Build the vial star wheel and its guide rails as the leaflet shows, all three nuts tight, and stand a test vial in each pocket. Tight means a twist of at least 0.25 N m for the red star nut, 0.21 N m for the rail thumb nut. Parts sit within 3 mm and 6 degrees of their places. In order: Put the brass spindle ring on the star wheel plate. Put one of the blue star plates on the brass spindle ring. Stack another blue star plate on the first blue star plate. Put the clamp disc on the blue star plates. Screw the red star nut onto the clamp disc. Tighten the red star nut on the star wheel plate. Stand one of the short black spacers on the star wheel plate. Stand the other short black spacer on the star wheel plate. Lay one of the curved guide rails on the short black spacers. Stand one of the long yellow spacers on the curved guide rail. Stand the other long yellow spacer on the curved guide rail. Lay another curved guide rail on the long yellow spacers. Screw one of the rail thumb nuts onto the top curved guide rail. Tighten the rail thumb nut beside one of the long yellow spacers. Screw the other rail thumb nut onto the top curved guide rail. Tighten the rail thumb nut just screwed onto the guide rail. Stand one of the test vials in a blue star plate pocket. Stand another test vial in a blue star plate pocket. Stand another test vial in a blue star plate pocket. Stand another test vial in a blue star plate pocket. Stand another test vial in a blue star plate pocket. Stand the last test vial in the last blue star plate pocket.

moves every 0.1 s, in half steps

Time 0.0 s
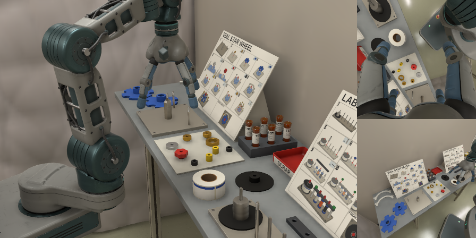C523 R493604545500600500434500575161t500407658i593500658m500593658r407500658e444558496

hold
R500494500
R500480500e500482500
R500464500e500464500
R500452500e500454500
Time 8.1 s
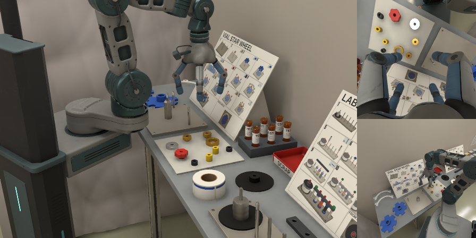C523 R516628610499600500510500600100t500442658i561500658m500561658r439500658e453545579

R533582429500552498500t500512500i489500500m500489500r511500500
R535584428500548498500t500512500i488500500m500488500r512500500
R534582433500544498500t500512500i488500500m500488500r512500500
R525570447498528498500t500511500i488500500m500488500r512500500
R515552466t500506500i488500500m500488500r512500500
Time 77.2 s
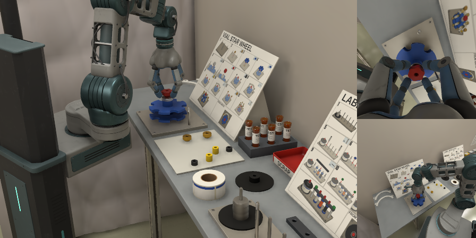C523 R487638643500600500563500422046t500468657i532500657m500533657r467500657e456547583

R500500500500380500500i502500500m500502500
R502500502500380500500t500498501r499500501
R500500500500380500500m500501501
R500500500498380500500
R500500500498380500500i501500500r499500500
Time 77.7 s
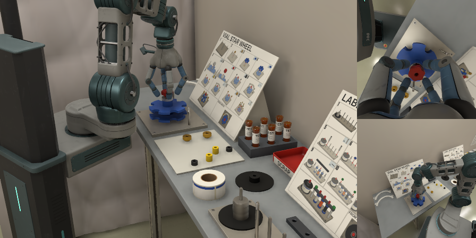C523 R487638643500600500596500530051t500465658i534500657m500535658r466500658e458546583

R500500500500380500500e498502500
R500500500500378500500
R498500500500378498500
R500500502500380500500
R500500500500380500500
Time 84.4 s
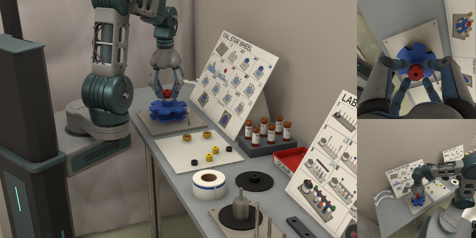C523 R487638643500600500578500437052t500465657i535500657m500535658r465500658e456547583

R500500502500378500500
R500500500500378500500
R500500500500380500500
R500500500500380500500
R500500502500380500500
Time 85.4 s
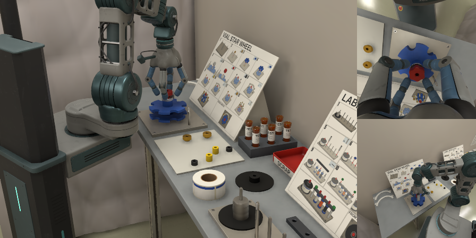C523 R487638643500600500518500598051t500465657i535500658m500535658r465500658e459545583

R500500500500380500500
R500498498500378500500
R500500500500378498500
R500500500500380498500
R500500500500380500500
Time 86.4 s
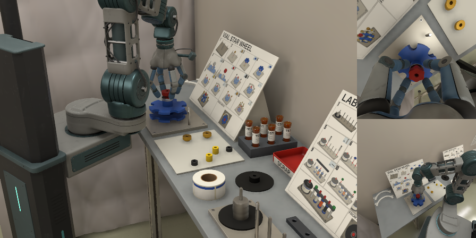C523 R487638643500600500409500459051t500465657i535500658m500535658r465500658e460545582

R500500500500428500500
R500500500500472500500
hold
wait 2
Rt500504500i494500500m500494500r505500500
hold
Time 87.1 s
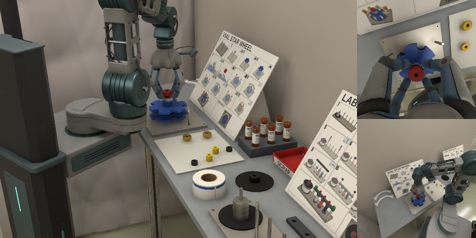C523 R487638643500600500434500425050t500466657i534500658m500535658r466500658e460545582

R500500500500502500500t500505500i494500500r505500500
R500500500500506500500t500505500i495500500m500495500r505500500
R500500500500518500500t500505500r504500500
R500498500500536500500t500503498i493500497m500493497r507500497
R500500500500568500500t500508496i486500493m500485493r515500493
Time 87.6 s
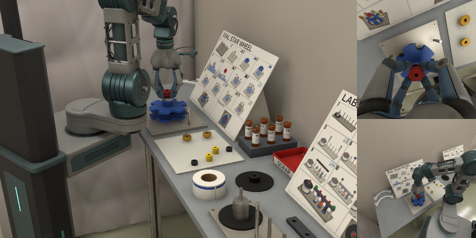C523 R487638643500600500428500431038t500471658i528500658m500529658r471500658e460545582

R500500500500596500500t500508496i485500493m500484493r516500493
R502498500500612500500t500509496i485500493m500484493r517500493e492502503
R502498500500614500500t500512495i480500490m500479490r522500490
R502498500500616500500t500513494i478500489m500477488r524500488
R502498502500616500500i478500489
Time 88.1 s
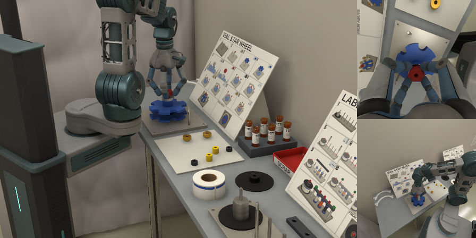C523 R487638643500600500403500523035t500473656i526500657m500527657r472500657e459545582

R502496500500616500500m500477488
R502496500500614500500t500514494i476500488m500476488r525500488
R502496500500614500500m500475487r525500487
R502496500500616500500
R504496500500616500500
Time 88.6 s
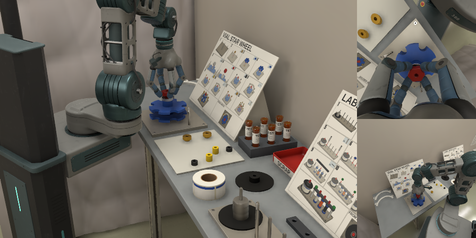C523 R487639643500600500470500595035t500473656i526500657m500527657r472500657e459545582

R504496500500616500500e492504501
R504496498500616500500
R502496498500616500500
R504496498500616500500
R502496498500616500500
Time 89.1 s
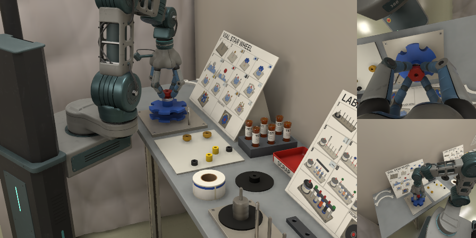C523 R487639643500600500567500574035t500473656i526500657m500527657r473500657e458545583

R502496498500616500500
R502496498500610500500
R502496498500592500500e490504499
R502496498500572500500
R502496498500562500500
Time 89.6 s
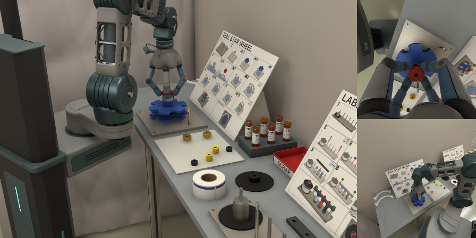C523 R487639643500600500600500496035t500473656i526500657m500527657r472500657e457546583

R502496498500558500500
R502496498502558500500
R502496498500560500500
R502496498500560500500
R500496498500556500500
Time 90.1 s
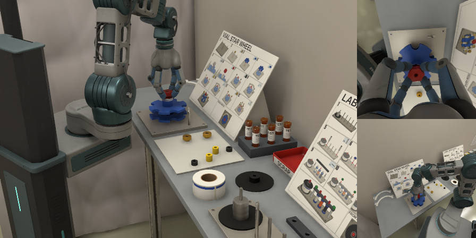C523 R487639643500600500587500451035t500473656i526500657m500527657r472500657e457546583

R500496498500544500500
R500496498500530500500
R500500500500498500500
hold
hold
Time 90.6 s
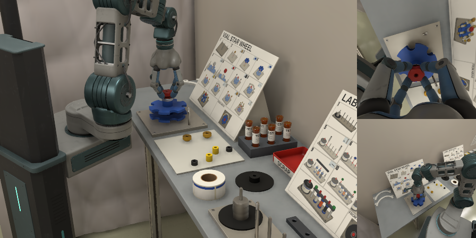C523 R487639643500600500576500435035t500473656i526500657m500526657r472500657e457546583

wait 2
Rt500512495i479500490m500479490r522500490
Rt500505498i491500496m500491496r509500496
Rt500499500i501500500m500501500r499500500
Rt500497500i503500500m500503500r497500500
Rt500496500i504500500m500504500r496500500
hold
Ri504500500m500504500r497500500
Rt500498500i504500500
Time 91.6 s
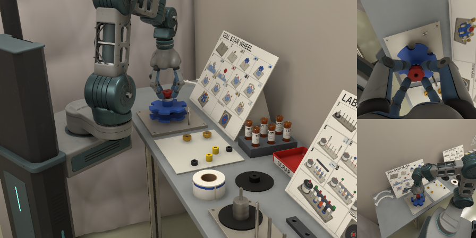C523 R487639643500600500576500434045t500468656i531500657m500531657r468500657e457546583

Rt500498501m500503500r498500500
R500496500t500498501
R500494500
R500484500i501500501
R502472498
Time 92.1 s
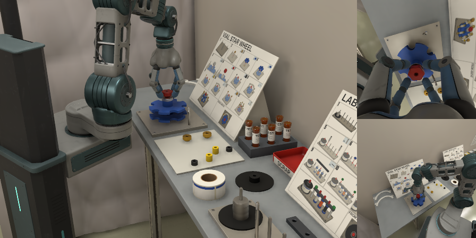C523 R487637643500600500576500435050t500466657i534500657m500534657r466500657e457546583

R509464487500492500500t500499500
R517462472500480500500
R535474448500458500500m500501501
R553492427500434500500
R564510412498420500500
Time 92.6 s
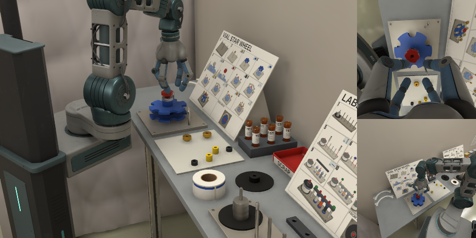C523 R493630635500600501588500453051t500465657i535500658m500535657r466500657e454545576

R568522409498414500500
R568532409500412500500
R570540409500414498500
R572542411500418498500
R570544411498422498500
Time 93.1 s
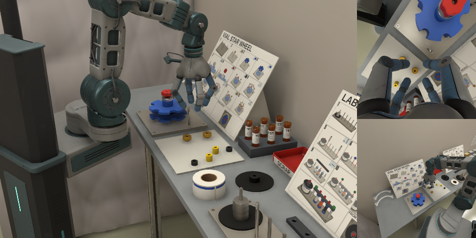C523 R512638609499600501594500534052t500465657i535500658m500535658r466500657e456546573

R572544411498426498500
R572544411498432498500
R572542411500438498500e551526487
R572540411500444498500
R555534426500462498500
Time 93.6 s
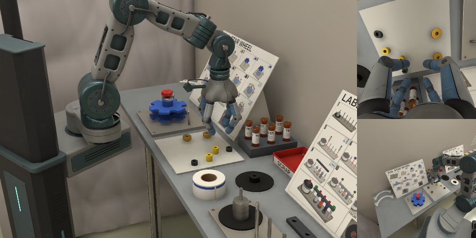C523 R530649586499600501559500581052t500465657i535500658m500535658r466500657e469551571

R540528452
R522518478
R509510493
R502506500
hold
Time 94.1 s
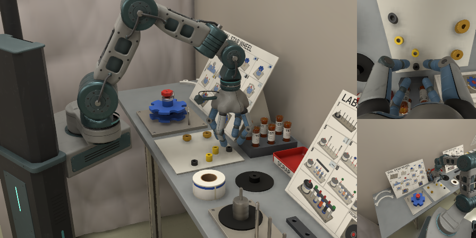C523 R536654579499600501553500585052t500465657i535500658m500535658r466500657e474553569

R498502500
hold
hold
hold
Rt500504501i494500500m500494500r504500501
R500504500
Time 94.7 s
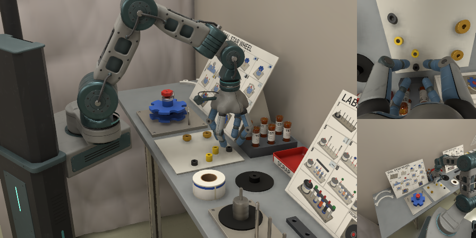C523 R536654579500600500553500585050t500465657i534500658m500535658r466500657e474553569

R498508498500498498500t500505500m500494499r504500500
R498512498t500502499i497500499
R500512500t500507497i490500496m500490496r510500496
R500512500t500502499i497500499m500498499r502500499
R500512500t500506498i491500497m500491497r509500497
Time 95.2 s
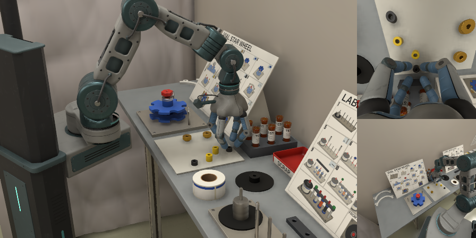C523 R535657579500600500552499585033t500473656i524500656m500525655r474500656e474554569

R500512500t500509496i486500494m500487494r514500494
R500512500t500511495i483500492m500483492r517500492
R500512500t500496503i506500503m500505503r495500503
R500510500i514500506m500513506r488500506
R500510500
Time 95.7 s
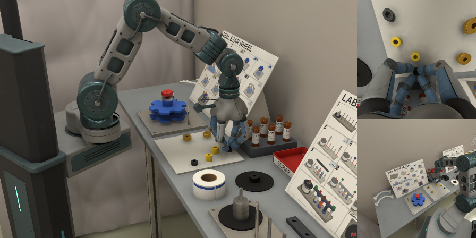C523 R535660579500600500553499585026t500475656i520500655m500520655r479500655e476554570

R500510500
Rr497500501
hold
hold
Rt500509500i491500500m500491500r509500500
Rt500511500i489500500m500489500r511500500
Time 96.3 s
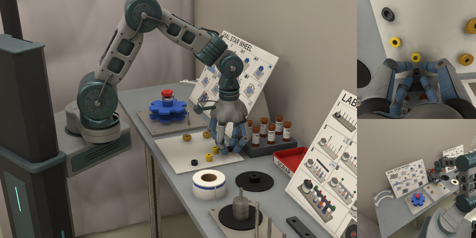C523 R535661579500600500553500585029t500476658i524500657m500524657r476500658e476555570

R500502502500500500500t500505500i497500500m500497500r503500500
Rt500505498i494500498m500494498r507500498
Rt500508496i489500495m500490495r511500495
Rt500510496i487500494m500487494r514500494
Rt500507497r511500495
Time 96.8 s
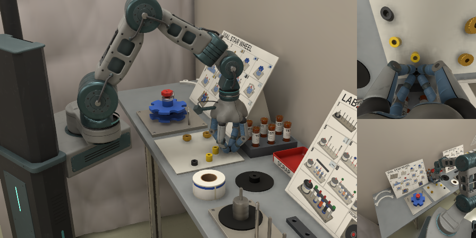C523 R535661579500600500553500585014t500484656i517500656m500517656r484500656e477555570

Rm500490496
hold
hold
R500494500
R500478500
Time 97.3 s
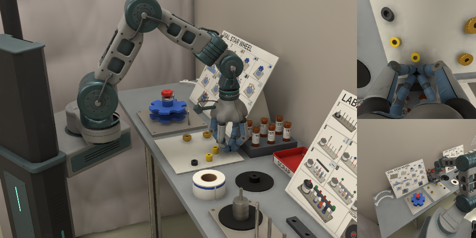C523 R535660579500600500553500585014t500484656i517500656m500517656r484500656e476555570

R493464507500498500500
R478452524500492500500
R462448546500484500500
R446448565500476500500
R439454582500468502500
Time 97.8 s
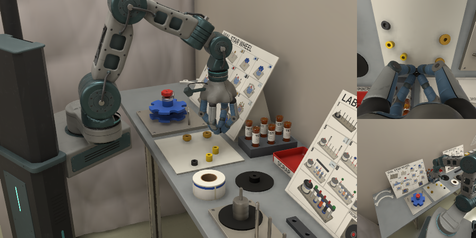C523 R527648590501600500541499591014t500484656i517500656m500517656r484500656e466549571

R443460594498462502500
R447466599498460502500
R450470603500458502500
R448478603502458502500
R445488602500458502500
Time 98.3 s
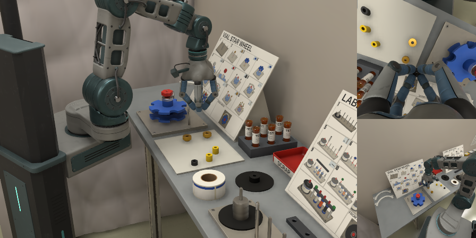C523 R513640616501600500505500600014t500484656i517500656m500517656r484500656e459546576

R448498589500466502500
R461504560500480502500
R479508530e499506510
R491510511
R496510502
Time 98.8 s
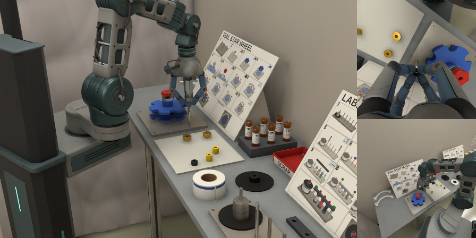C523 R505642627500600499493501600014t500484656i517500656m500517656r484500656e460547580

hold
hold
hold
hold
R502502500
hold
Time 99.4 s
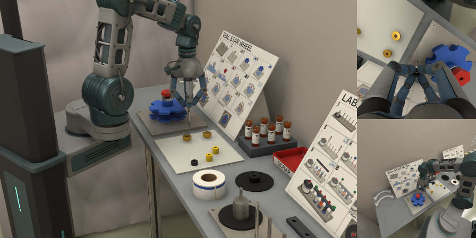C523 R506642627500600500493500600014t500484656i517500656m500517656r484500656e460547580

R500500500
R500502500
R500504500i490500496m500489495
R500508500
R500510500
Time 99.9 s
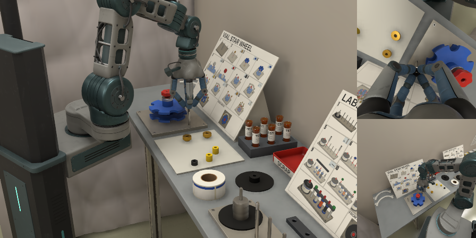C523 R506643627500600500493500600014t500484656i517500656m500516656r484500656e460547581

R500512498
R500512498
R500512500
R500510500
R500510500
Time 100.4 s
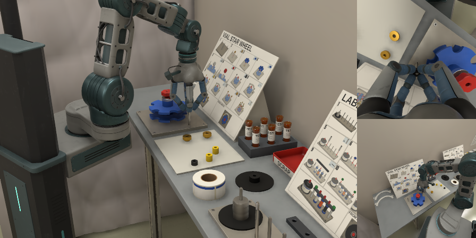C523 R506646627500600500493500600014t500484656i517500657m500516656r484500656e461547581

R500512500
R500510500
hold
R500500500
hold
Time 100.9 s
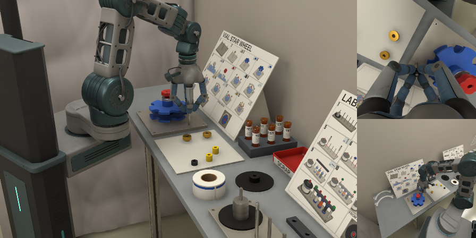C523 R506647627500600500493500600014t500484656i517500657m500516656r484500656e461547582

hold
hold
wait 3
R500502502
R500502504
hold
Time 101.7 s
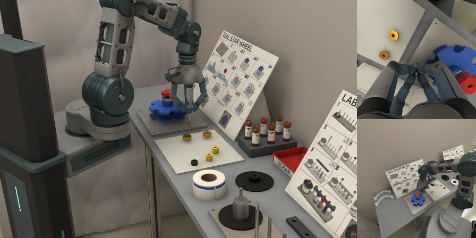C523 R506648627500600500493500600014t500484656i517500657m500516656r484500656e462547582

R498502502
R498502500
R498502498
R498502498
R500504496t500505498i490500495m500489494r509500496
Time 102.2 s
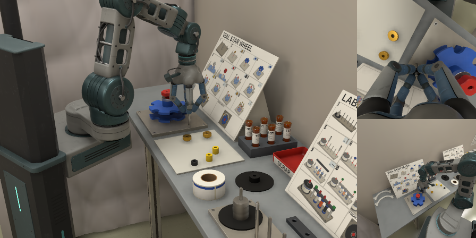C523 R505648627500600500493500600014t500484656i517500657m500516656r484500656e462547582

R502504498
R502504498
R502502500
R502502502
R502504502
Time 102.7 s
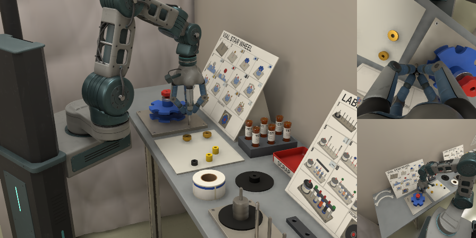C523 R506649627500600500493500600014t500483657i517500656m500516656r484500656e462548582

R500504502
hold
R498502500
hold
hold
hold
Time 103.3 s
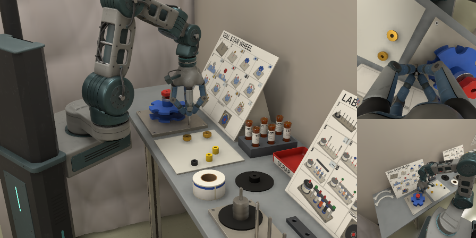C523 R506650627500600500493500600014t500483657i517500656m500516656r484500656e462548583

R500516500
R502532500502500498500
R502540500
R500536498
R500528500
